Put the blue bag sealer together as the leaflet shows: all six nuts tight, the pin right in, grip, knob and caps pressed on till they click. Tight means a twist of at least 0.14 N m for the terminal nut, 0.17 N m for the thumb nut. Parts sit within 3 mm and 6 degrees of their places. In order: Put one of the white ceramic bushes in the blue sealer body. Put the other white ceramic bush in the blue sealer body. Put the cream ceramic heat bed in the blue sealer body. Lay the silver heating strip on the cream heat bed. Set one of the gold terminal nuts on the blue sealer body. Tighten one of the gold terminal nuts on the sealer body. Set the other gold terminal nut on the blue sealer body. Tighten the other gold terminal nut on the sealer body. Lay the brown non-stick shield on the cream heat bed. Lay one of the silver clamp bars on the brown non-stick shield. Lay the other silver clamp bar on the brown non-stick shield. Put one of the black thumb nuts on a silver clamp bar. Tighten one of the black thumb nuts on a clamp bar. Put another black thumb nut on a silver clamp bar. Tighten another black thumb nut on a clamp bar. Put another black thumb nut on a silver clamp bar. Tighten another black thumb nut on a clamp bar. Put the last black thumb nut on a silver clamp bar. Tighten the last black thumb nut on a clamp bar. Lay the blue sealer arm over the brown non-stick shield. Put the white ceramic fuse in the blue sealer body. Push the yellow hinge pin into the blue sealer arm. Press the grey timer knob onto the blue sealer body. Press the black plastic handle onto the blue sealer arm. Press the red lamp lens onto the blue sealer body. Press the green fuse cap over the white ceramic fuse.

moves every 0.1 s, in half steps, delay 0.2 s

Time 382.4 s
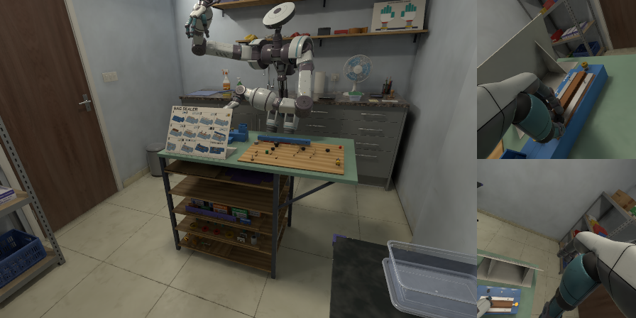C525 R440480680500600500438500422119t521486652i530630654m506630655e421494787 L475624668495599489577511563017t522460654i534421655m509423655e603594647

hold
L500502500500510500500t502478492i498514495m500510496
L498502499501522498500t502477492i497515495m500510496
L498502499501540498500t502474490i497516494m499511495
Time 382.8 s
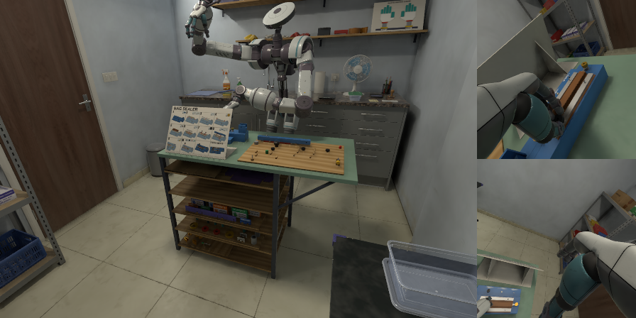C525 R440480680500600500438500422119t521486652i530630654m506630655e421494787 L475624668495599489577511563013t522458653i534423655m509425654e604594647

L498502499501558498500t502471489i497517494m499512495e542454456
L499502497502566501500t502470488
L499502497502568501500t500470488
L498504499503564499500
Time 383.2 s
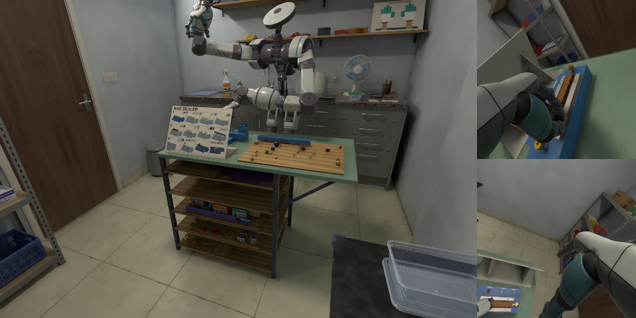C525 R440480680500600500438500422119t521486652i530630654m506630655e421494787 L475624668493599490593510534011t525458653i535425654m508427653e609588641

L497504501503556499500t497471488
L497504501503538499500e506458474
L498504504502518501500
hold
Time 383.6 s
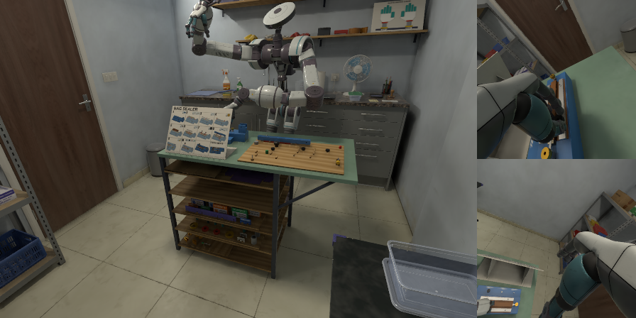C525 R440480680500600500438500422119t521486652i530630654m506630655e421494787 L475624667490599494599510493011t526457653i535425655m507428653e615577633

hold
L496504503503518499500t495471488
L496504503503534499500
L496504503501542498500
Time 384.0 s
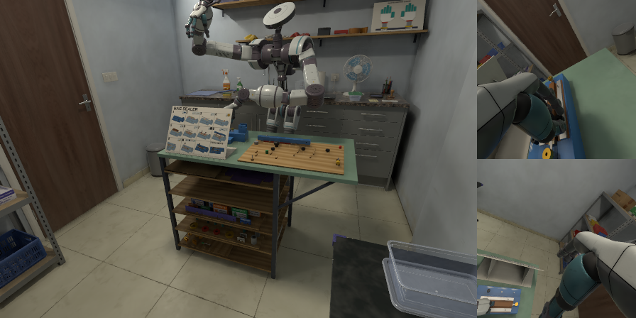C525 R440480680500600500438500422119t521486652i530630654m506630655e421494787 L475624667489599495599510489010t527457653i535425655m507428653e615574631

L496504505501546498500t494471488
L496504505503546499500
L497504505503542499500
L496504507502526501500t493471488i496518494m501508496
